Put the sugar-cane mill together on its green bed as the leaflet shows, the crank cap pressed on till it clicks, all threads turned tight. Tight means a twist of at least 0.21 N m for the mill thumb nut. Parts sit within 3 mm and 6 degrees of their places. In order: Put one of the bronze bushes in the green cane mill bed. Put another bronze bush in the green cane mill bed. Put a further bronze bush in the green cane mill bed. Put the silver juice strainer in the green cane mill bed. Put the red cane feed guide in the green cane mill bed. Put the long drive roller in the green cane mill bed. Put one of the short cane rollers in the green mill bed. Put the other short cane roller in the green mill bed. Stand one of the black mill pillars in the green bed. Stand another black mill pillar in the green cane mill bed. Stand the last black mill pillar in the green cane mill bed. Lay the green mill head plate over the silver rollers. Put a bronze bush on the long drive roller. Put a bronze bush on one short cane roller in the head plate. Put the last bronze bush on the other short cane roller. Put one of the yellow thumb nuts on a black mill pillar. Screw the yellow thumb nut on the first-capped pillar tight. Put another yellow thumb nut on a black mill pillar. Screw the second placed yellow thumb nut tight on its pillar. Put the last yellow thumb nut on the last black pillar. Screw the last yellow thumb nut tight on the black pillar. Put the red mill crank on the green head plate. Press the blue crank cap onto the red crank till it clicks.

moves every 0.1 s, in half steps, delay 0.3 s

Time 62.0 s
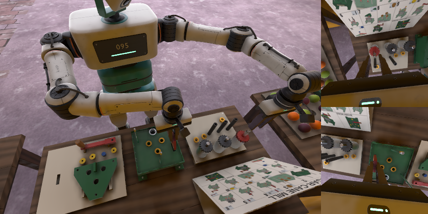C553 R519650314511599498404510474011e436583313 L608638324500600500403500476031e586578395

R500504500
R498502501
R497502503
R495502504
R493502504
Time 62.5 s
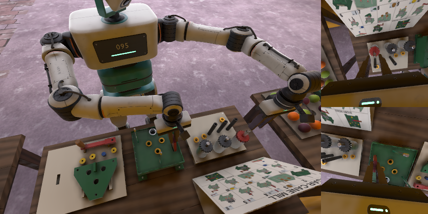C553 R519653314511599498404510472011e437585313 L608638324500600500403500476031e586578395

R493502504
R494502502
R495502504
R500502500502502508500
R506504500505504515500
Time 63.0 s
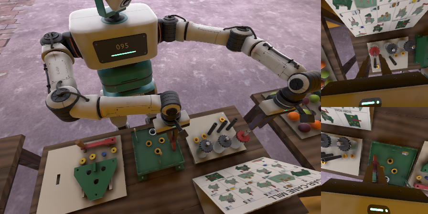C553 R518654315512599498404511473011e435585312 L608638324500600500403500476031e586578395

R510504499504502518500
R510504499503500516500
hold
R502500499
R500498500501500502500
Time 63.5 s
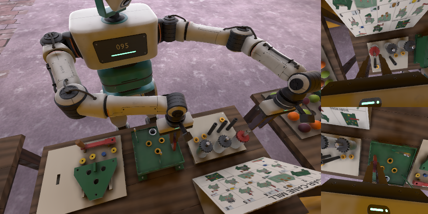C553 R520655314502600500403502475011e444584318 L608638324501600500403500475031e586578395

hold
hold
hold
hold
R500508500
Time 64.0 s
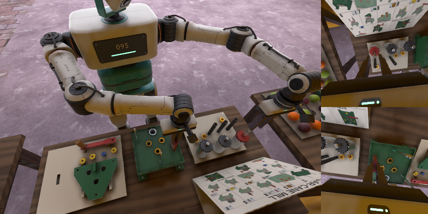C553 R521655314500600500403500475011e446584319 L608638324500600500403500476031e586578395

R502516499
R502514499
R500508500499500498517
R500502500
hold
hold
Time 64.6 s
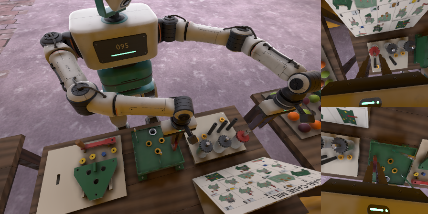C553 R521657314500600501403500475011e446586319 L608638324500600500403500476031e586578395

R500496500 L500504500
R500480500 L499516503
R497458499 L499532504503498501500
R482440495 L501544504
R461436490 L501550502
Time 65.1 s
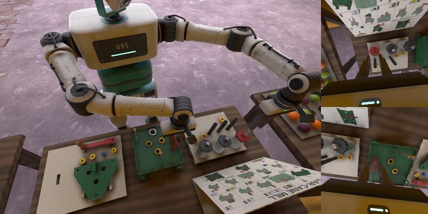C553 R521656314501600500403501475028e445585319 L608640324501600500403500476031e586579396

R431468482 L499550503
R408508477 L498548501e501514504
R398530472501500502500 L499544498e499512498
R397534473 L499538498500500500468e499510503
R395534473 L500524500
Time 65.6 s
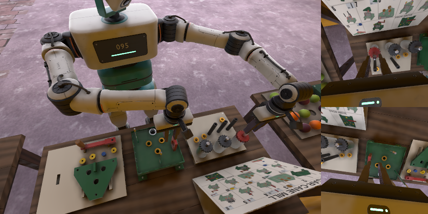C553 R507646310501600500403501475028e431580311 L608653325500600501403500475031e586584396

R395532473
R397530473e398506491
R397532473
R397532473
R397530473
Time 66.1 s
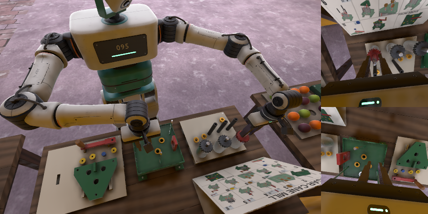C553 R482653303501600500403501475028e403584304 L608658324500600501403500475023e586585395

R397530474
R399530474
R398530472
R398530472
R397530473
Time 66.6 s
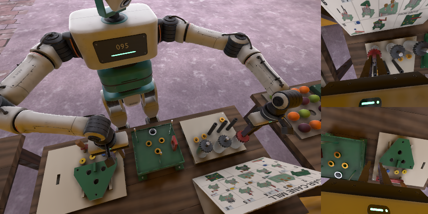C553 R454662296501600500403501475028e377587308 L608658324500600501403500475015e586585395

R404530476
R434534484
R465536490
R486524496
hold
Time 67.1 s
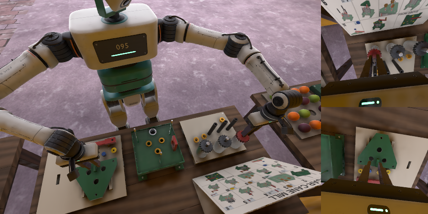C553 R427670289501600500403501475028e358589318 L608658324500600501403500475015e586585395

hold
hold
L500480500
L500456500
L499418498
L497392499
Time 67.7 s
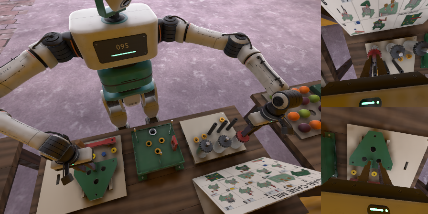C553 R424674288500600500403500475028e357590318 L608658324500600501403500475015e586585396

L497374497497500499500
L493378498
L475388495
L453402492
L426426486e492470496
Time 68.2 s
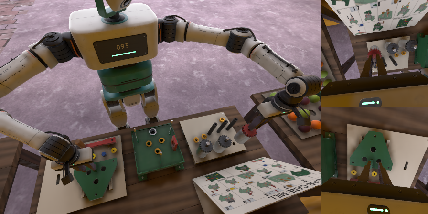C553 R424674288500600500403500475028e357590318 L608635324500600501403500475015e585576394

L407450486e494478496
L399470486e494486494
L395480486e493492490
L392484484e489494478
L391484483e484494471
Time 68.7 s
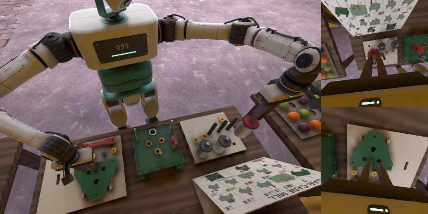C553 R424674288500600500403500475028e357590318 L591617321500600501403501475015e584569393

L393484482e481492468
L394484484e478490465
L395484486e473486462
Re500494500 L392484484e467484458
L394484484e465486457
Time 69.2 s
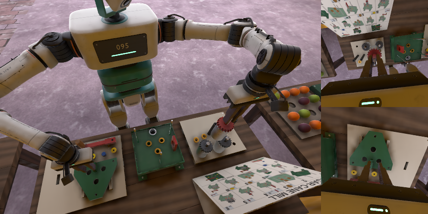C553 R424674288500600500403500475028e357590318 L562614317500600501403500475015e580568385

L394484484e461484456
L395484486e453484452
L395482486e449482453
L394482484e443482453
L396488483e438486453
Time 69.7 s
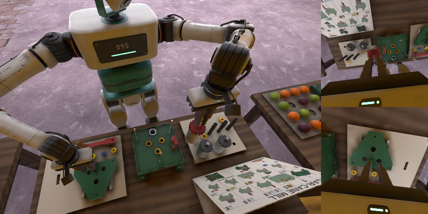C553 R424674288500600500403500475028e357589318 L533612312500600501403500475015e569564372

L403510487e445498459
L419534489e458512467
L452564495e481528479
L483582499e501536491
L503570503e507534496
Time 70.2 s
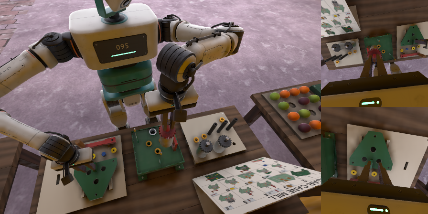C553 R424674288500600500403500475028e357589318 L504615308500600500403500475015e554563361

L503542503e506524498
L501516502e502508499
L499504503e500500500
Le500498500
hold
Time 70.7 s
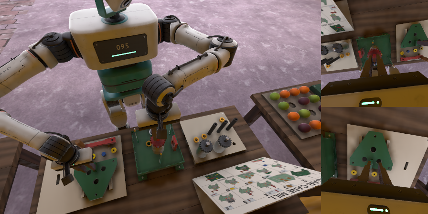C553 R424674288500600500403500475028e357589318 L501631307500600501403500475015e555571359

hold
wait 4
L499490503
hold
hold
hold
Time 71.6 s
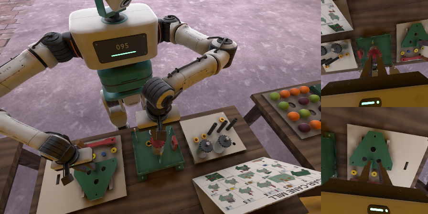C553 R424674288500600500403500475028e357589318 L501632308500600501403500475015e555572359

L501506502
L501518502502498499500
L499520504
L499512503
L498502501
L501496502
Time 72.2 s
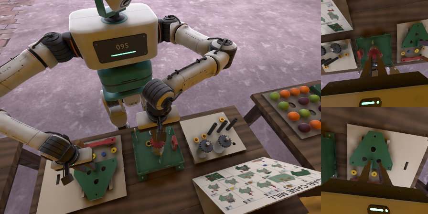C553 R424674288500600500403500475028e357589318 L502636308500600502404501474015e555574359

hold
hold
L498502501
L498510501
L499508503
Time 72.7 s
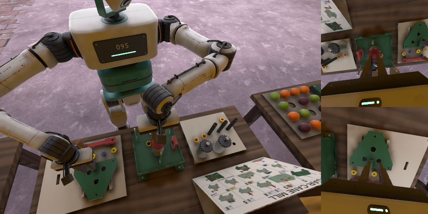C553 R424674288500600500403500475028e357589318 L502638308500600501403500474015e556575359

L501506502500500500514
hold
hold
hold
L501500502
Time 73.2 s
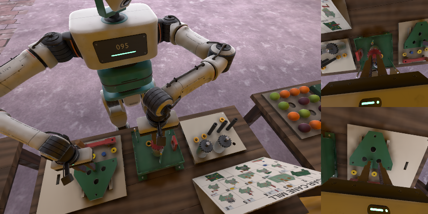C553 R424674288500600500403500475028e357589318 L501641308500600501403500474021e556576359

L501484502e498486501
L500462500e496474501
L500436500e494466502
L504418501e498460507
L530430503
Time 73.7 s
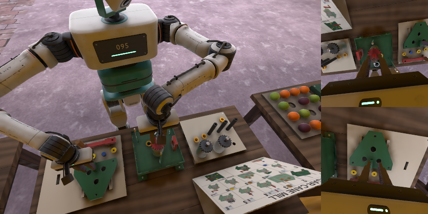C553 R424674288500600500403500475028e357589318 L502636308500600501403501474029e556573359

L561458506500500500503
L582498505
L592528504
L594542505
L594544505499502498500
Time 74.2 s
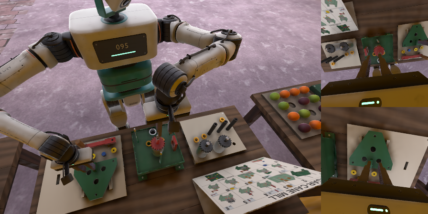C553 R424674288500600500403500475028e357589318 L515624309500600501403500474032e561568364

L593542508e543520541
L592542506e539518542
L594542505e534516540
L592542506
L586544506
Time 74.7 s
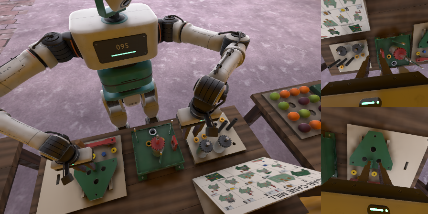C553 R424674288500600500403500475028e357589318 L538635310500600501403500475032e574575376

L577550504497500499500
L549548503
L521542501
L504524499
hold
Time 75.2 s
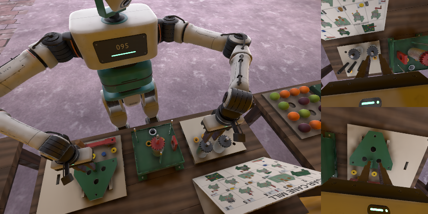C553 R424674288500600500403500475028e357589318 L559647312500600500403500475032e581581384

hold
hold
L500508500500504500500
L498520501500510500500
L498532501501510502500
L499540498501510502500
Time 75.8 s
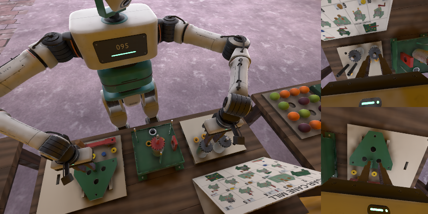C553 R424674288500600500403500475028e357589318 L560651312501600500403500475032e581582384

L499540498
L500534500
L500518500
hold
L500500500
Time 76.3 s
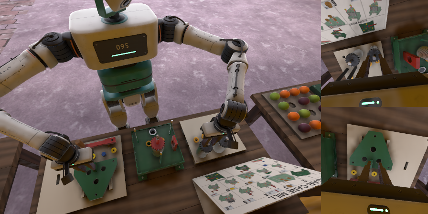C553 R424674288500600500403500475028e357589318 L560661312500600500402500483032e580587384

L500500500500500500467
hold
hold
hold
hold
hold
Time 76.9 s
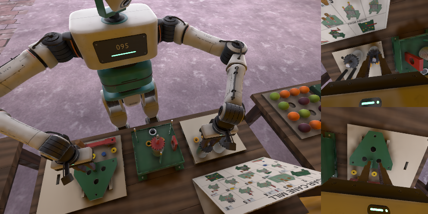C553 R424674288500600500403500475028e357589318 L560661312500600500402500482015e580587384

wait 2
L500480500e499486498
Re500500500 L500456500e500474500
L499418498e500464500
L497394499499498498500e501460502
L497374497e498452501
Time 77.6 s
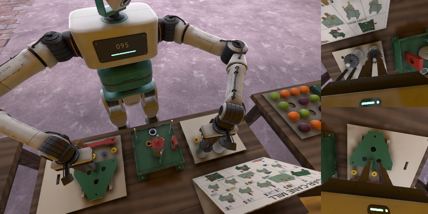C553 R425674288500600500403500475028e358589318 L560658312500600501402500483015e580585384

L496376499e496452499
L484384501498498501500e489450493
L466392500e486452490
L445404505500498500500e481456485
L428416504e477460480
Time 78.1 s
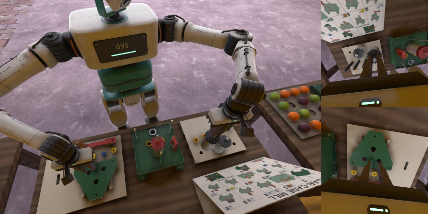C553 R425674288500600500403500475028e357590318 L558630312500600501402500481015e579573383

L414430507500498500500e474468477
L408438507e470458480
L404442510498498501500e464448480
L404442510e459450477
L404442510500498500500e453448477
